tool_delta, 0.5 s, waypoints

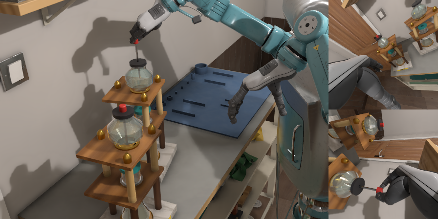R -107 407 1151, -54 71 45, -65 -1 -76, 5, tips 15 34 124, 15 62 126, 7 45 62. L 191 477 794, 0 100 0, 100 0 8, 96, tips 15 12 123, 21 -106 124, 4 -106 125. Base. Camera 878, -3 50 87, 100 6 0

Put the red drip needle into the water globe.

R541500542501501499495t500508498i501492497m500500500 L500500500 B500500500
